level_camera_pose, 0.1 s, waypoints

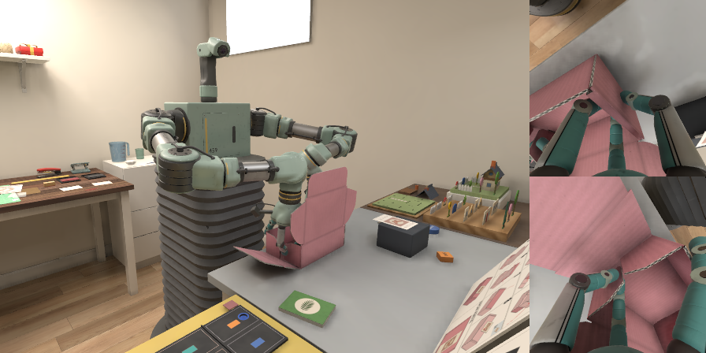R 62 399 813, -4 100 8, 48 -5 87, 63, tips 0 -7 144, 88 51 135, -7 6 145. L 198 398 970, 18 97 -17, 70 0 71, 4, tips 0 12 145, 3 -7 145, -7 -8 142. Base. Camera 1236, 0 22 97, 100 -1 0
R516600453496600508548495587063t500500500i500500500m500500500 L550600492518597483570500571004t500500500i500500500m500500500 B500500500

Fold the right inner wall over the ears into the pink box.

R515600453496600508547494588081t500490498i510505490m493504499 L549602493517597483571500571020t500475484i475520474m520516482
